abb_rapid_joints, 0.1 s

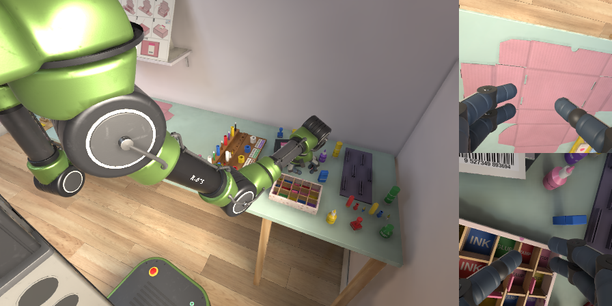R joints 17 28 73 18 -108 37, 662 -376 101, 39 -21 -89, 52 -75 41, 27, tips 0 -23 145, 12 21 147, -12 22 146. L joints 18 -8 132 -50 -101 -108, 378 428 194, 17 23 -96, -28 94 17, 39, tips 0 29 145, 12 -27 146, -12 -27 146. Torso joints 651. Base. Camera -44 -506 792, 61 42 -67, 56 -83 -1
T_ROB_R: MoveAbsJ [16.8,28.0,73.5,18.2,-107.9,37.1], vmax, fine, tool0;
T_ROB_R: g_MoveTo 27.3;
T_ROB_R: Set_thumb [0.0,-22.9,145.2];
T_ROB_R: Set_index [11.5,21.3,146.8];
T_ROB_R: Set_middle [-11.5,21.5,146.3];
T_ROB_L: MoveAbsJ [18.1,-7.7,131.7,-50.3,-100.7,-108.3], vmax, fine, tool0;
T_ROB_L: g_MoveTo 39.1;
T_ROB_L: Set_thumb [0.0,28.7,145.2];
T_ROB_L: Set_index [11.5,-27.4,146.1];
T_ROB_L: Set_middle [-11.5,-27.4,146.1];
Set_torso [651.4];
Set_base [0.0,0.0,0.0];

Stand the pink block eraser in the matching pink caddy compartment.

T_ROB_R: MoveAbsJ [14.2,26.3,77.2,9.6,-108.0,16.2], vmax, fine, tool0;
T_ROB_R: g_MoveTo 27.5;
T_ROB_R: Set_thumb [0.0,-22.8,145.1];
T_ROB_R: Set_index [11.5,21.6,146.9];
T_ROB_R: Set_middle [-11.5,21.2,146.3];
T_ROB_L: g_MoveTo 39.2;
T_ROB_L: Set_thumb [0.0,29.0,145.3];
T_ROB_L: Set_index [11.5,-27.8,146.2];
T_ROB_L: Set_middle [-11.5,-27.8,146.2];
Set_base [0.0,-0.1,0.0];
